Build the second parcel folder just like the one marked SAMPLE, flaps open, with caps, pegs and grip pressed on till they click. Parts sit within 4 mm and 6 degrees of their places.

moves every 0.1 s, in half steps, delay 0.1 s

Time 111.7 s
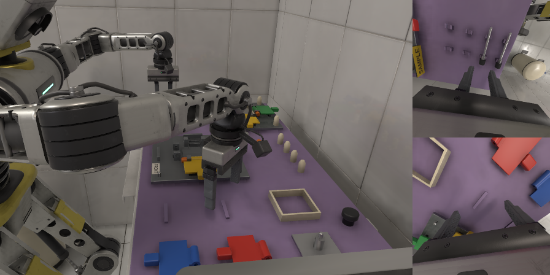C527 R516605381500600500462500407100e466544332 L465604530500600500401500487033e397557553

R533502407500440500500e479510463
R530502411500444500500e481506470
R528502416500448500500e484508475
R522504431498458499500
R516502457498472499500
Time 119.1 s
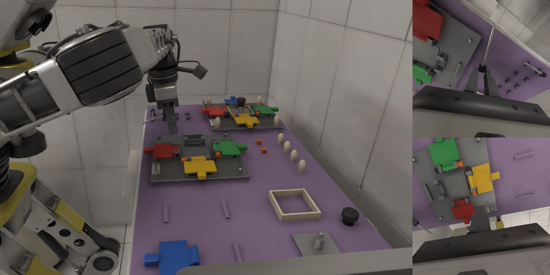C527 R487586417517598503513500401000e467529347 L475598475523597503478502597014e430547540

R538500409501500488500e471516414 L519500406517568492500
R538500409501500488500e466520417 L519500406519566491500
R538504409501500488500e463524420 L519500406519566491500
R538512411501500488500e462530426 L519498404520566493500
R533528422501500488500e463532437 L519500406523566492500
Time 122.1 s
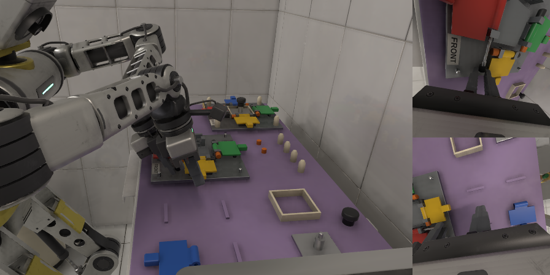C527 R501595384534594505513501401000e452542316 L487609420547588506587453512014e461542487

L497502534
L497500528
L498500516
L498500506500500500510
L500500500500500500505
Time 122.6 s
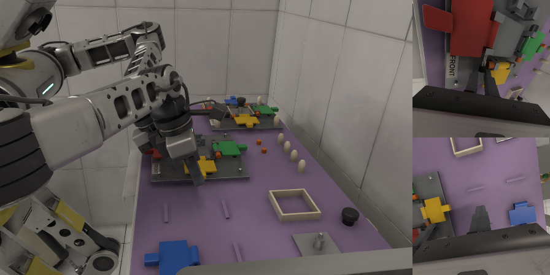C527 R501595384534594505513501401000e452542316 L486609426547588506587453512024e460542492

L499496498
L493478496498498501500
L489460493494492500500
L500460500482472497500
L516466510470454496516
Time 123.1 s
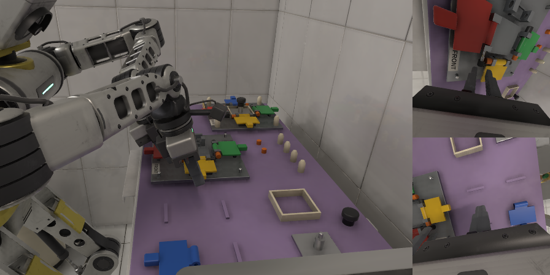C527 R501595384534594505513501401000e452542316 L486602426547588504584454529022e459539494

L528476518461446498500
L534484521459444498500
L536490522461442498500
L538494522461442500500
L540498523461444500500
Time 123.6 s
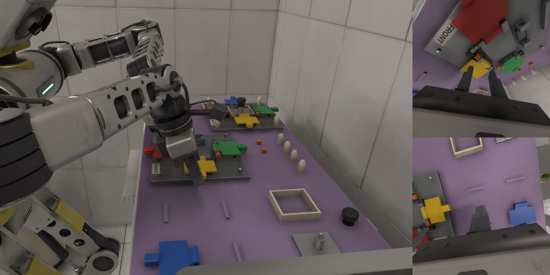C527 R501595384534594505513501401000e452542316 L495598432548588496552476582035e457543504

L539500525460444502500
L538500522460444502500
R499500504 L538500522462444504500
R492504521 L540502523462444504500
R483512541 L539500525460444504500
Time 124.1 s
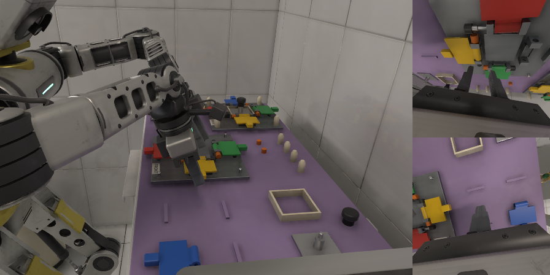C527 R499595387534594505513501401000e453541317 L506598438549587489501512599035e455550511

R475518566 L537500524459446506500
R468522583 L537500524459446508500
R464524590e549482575 L540502523460444510500
R464524592 L540500523460444510500
R465522588 L538500522460446510500
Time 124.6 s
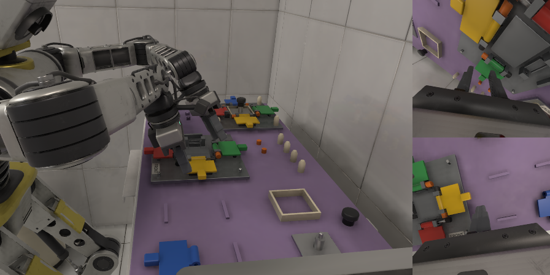C527 R491601408534594505513500401000e466538335 L516598444549585482455543578035e453557516

R468522583500500500500 L537500524460446510500
R476528562 L538500522460446512500
R484532539 L540500523460446512500
R493532519 L540500523459446514500
R498526506 L537500524459448516500
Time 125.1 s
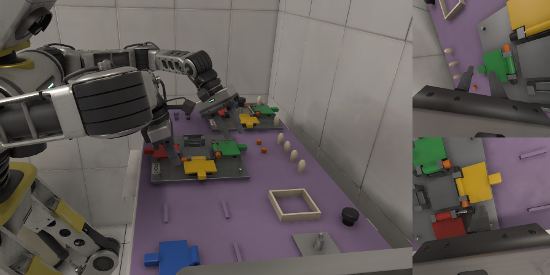C527 R486609423534594504513500401000e473540350 L528598451549583473418555518035e452563518

R500516500 L537500524459448516500
L538502522461448517500
L536508520460448518500
L534512519460448518500
L530518518460448520500
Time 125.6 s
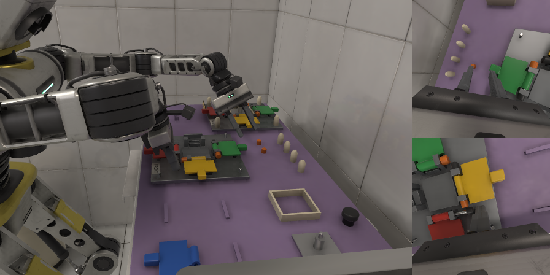C527 R486611423534594505513500401000e473541351 L538600457550580466417534457035e452568517

L527522515460450520500
L524528512462454519500
L520528511466458518500
L512522509474468514500
L507514506483480508500
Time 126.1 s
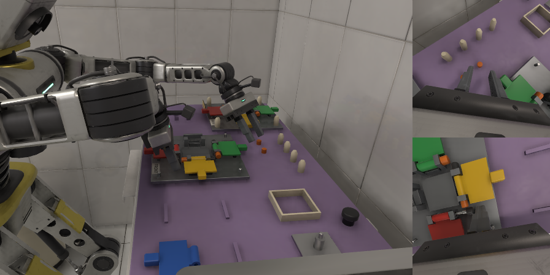C527 R486611423534594505513500401000e473541350 L543606460551577461435504424035e452574516

L503508503493490504500
hold
hold
hold
R498500508 L511516490500502500490
R496500515 L521530483
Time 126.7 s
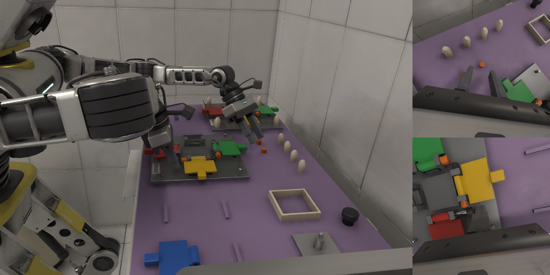C527 R486611423534594505513500401000e473541351 L543607460551576461439500421035e453575514

R497500520e502492523 L521532483
R496500522 L516522488
R496496522 L508510494
R496496524 L502504499500500500474
R497498520
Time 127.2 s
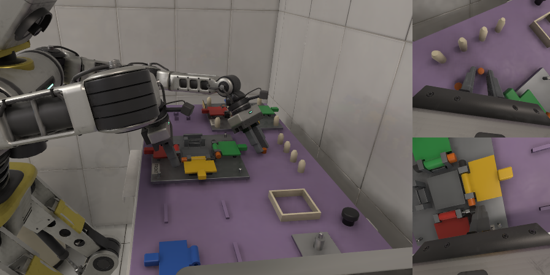C527 R485610428534594504513500401000e474540357 L548613457550577460438500421014e455577509

R497498518
hold
L500496500
R500500500 L500478500499498502500
L498452499497494505500
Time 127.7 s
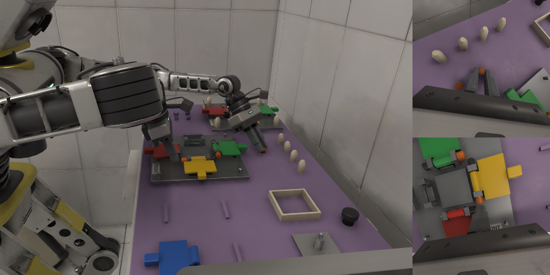C527 R484610431534594504513500401000e474540359 L547613457550577460439499421013e455576510

R500500500 L492428500483482516500
L485414500470470529500
L481412501465462538500
L477414500464458542500
L468424498464458542500
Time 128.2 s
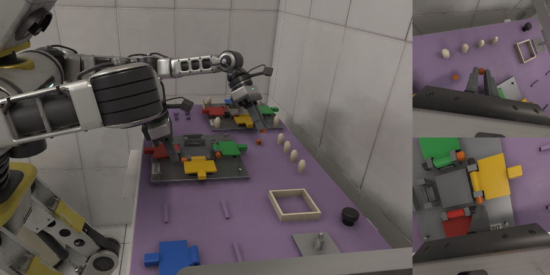C527 R484610431534594505513500401000e474540359 L543589457541578453469464412013e457566510

L455438499466458545500
L440458501467458547500
L425476501469458548500
L415490502471458548500e467510555
L408498503472458551500
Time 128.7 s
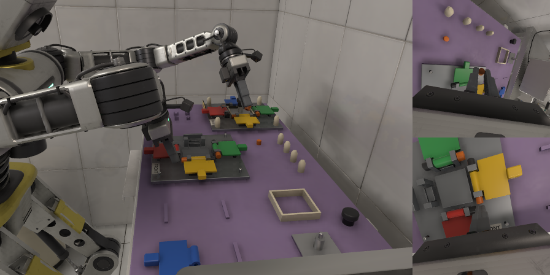C527 R484610431534594505513500401000e474540359 L528579457529577444520438424013e451564520

L405502500474460553500
L405502500476460554500
L407502500478460554500
L407504500479460555500
L415514501479462557500
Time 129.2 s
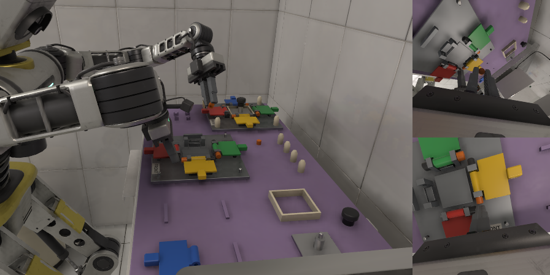C527 R484610431534594505513500401000e474540359 L502579458515574435574448457013e439568533

L427528502481462557500
L444550502482462559500
L457566499484464560500
L469578498487466559500
L475582500490468555500
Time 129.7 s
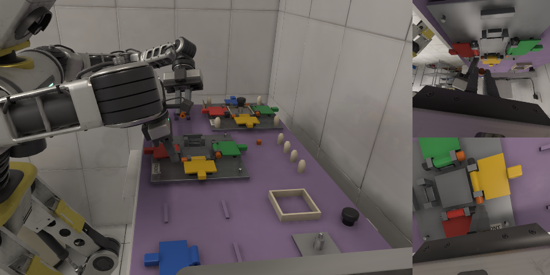C527 R484610431534594505513500401000e474540359 L485594458499566425600499498013e429575540

L483570502493476544500
L489556501497484528500
L494540498498492516500
L498530499500496506500
L500516500
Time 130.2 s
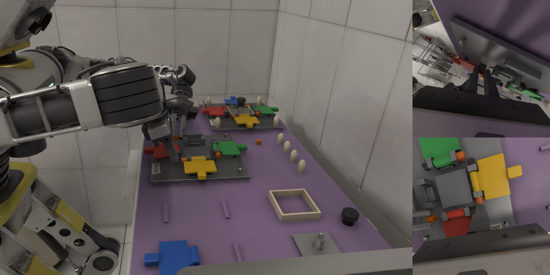C527 R484610431534594505513500401000e474540359 L482607458494562422596525512013e425581541

hold
hold
L501500496
L500502492
L501502488501500498500
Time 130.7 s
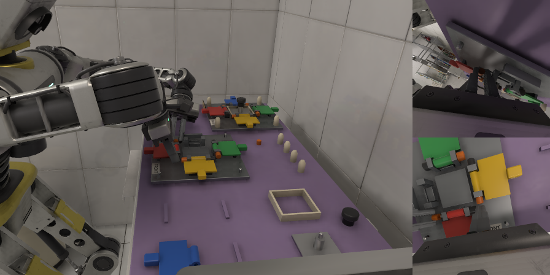C527 R484610431534594505513500401000e474540359 L482609457494563422596524512013e426581540

L501502490
L500500492
L502500494
L501500496
hold
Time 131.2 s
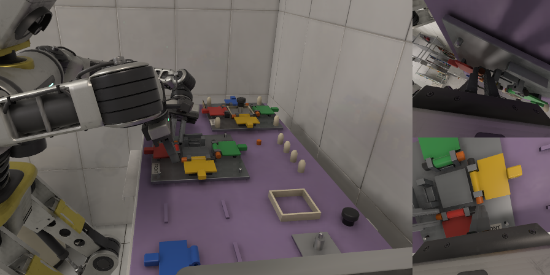C527 R484610431534594505513500401000e474540359 L482609455495563422596523512013e427581540

hold
hold
L500500500500500500510
L500500500500500500505
hold
hold
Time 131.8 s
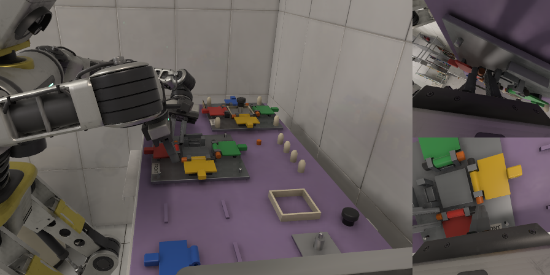C527 R484610431534594505513500401000e474540359 L482609455495563422596523512018e427581540

R500490500 L499494510
R501474498 L501480527501502498500
R499470510497500510500 L498476541503510488500
R497480536495500528500 L490484547508524471500
R495490552495500536540 L485492550511536457515
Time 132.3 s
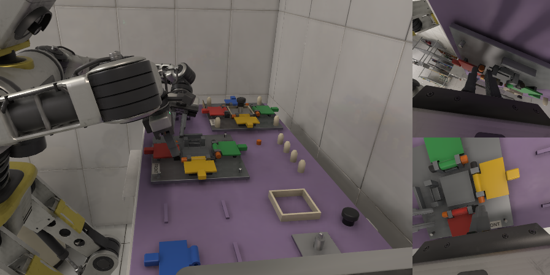C527 R484604436521598502513500401000e474539362 L481605464495567426600508501018e424578542

R492498554497500536540 L481498549514544454500
R493502544496500530540 L480500546514546454500
R494502530499500520540 L480500546514548456500
R496500515499500512540 L480500546516548457500
R499500504499500504527 L480500546515550458500
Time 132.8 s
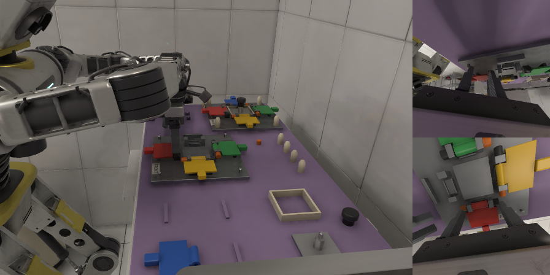C527 R482604444500600500513500401090e476544373 L476604476496577437588473461033e417575546

L482500547515552460500
L482500547514554462500
R502500501 L480500546515554465500
L480500546515554465500
L480500546515556467500
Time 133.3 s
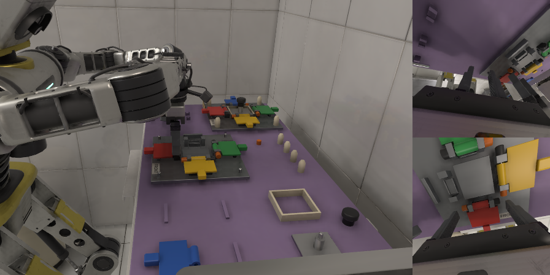C527 R483604445500600500513500401105e476544373 L470604489497587451543457421033e410572549

L480500546514558469500
L482500547516560471500
L482500547515560473500
L482500545515560475500
L480500546516560477500
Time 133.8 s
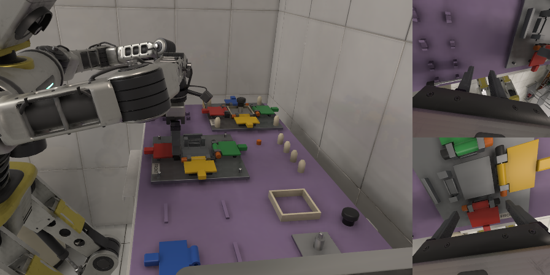C527 R483604445500600500513500401105e476544373 L465604502498594466482466408033e403569552

L480500546518562480500
L480500546517562482500
L480500546517562484500
L480498546516564488500
L482498547515564489500
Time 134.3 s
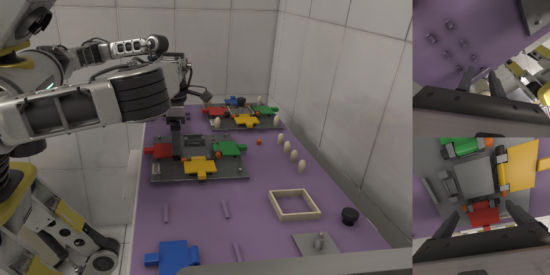C527 R483604445500600500513500401105e476544373 L459604515499598483428487432033e396565553

L482500547517564490500
L480500544517562492500
L481500542516560494500
L487500534513548497500
L492500523508532500500
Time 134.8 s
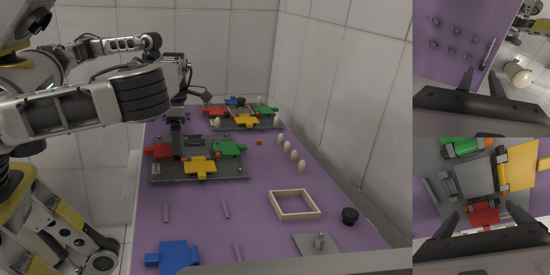C527 R483604445500600500513500401105e476544373 L454604527500600499402500482033e388562553

L495500513504518499500
hold
hold
hold
R500512500 L500500500
